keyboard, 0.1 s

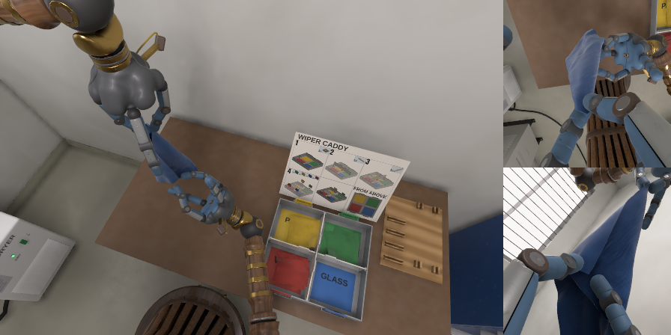R -203 720 337, -73 -62 30, 39 0 92, 20, tips 0 -20 179, 146 0 157, 0 19 178, -146 0 158. L -229 487 370, 0 100 0, 95 0 30, 0, tips 0 7 178, 115 0 177, -2 -8 179, -116 0 177. Base. Camera 1090, 0 88 48, 100 0 0

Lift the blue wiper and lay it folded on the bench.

R> w1 q1
